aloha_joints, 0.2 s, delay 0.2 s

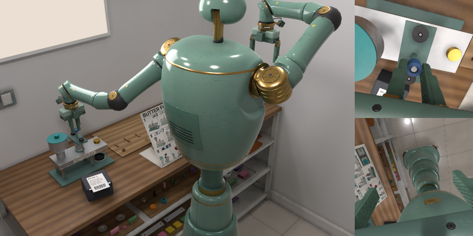R joints 124 8 -97 95 -90 104 -129, 347 26 582, 0 0 -100, 0 -100 0, 110. L joints -51 16 101 64 85 -112 22, -300 629 234, 0 0 -100, 100 -1 0, 21. Torso joints 567. Base. Camera -934 -829 1113, 58 65 -48, 73 -68 -3
[-0.894, 0.276, 1.766, 1.125, 1.477, -1.955, 0.384, 0.19, 2.157, 0.144, -1.696, 1.657, -1.571, 1.807, -2.252, 1.00, 0.567, 0.000, 0.000, 0.000]

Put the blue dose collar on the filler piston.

[-0.882, 0.281, 1.757, 1.097, 1.449, -1.920, 0.354, 0.14, 2.157, 0.144, -1.696, 1.657, -1.571, 1.808, -2.252, 1.00, 0.567, 0.000, 0.000, 0.000]
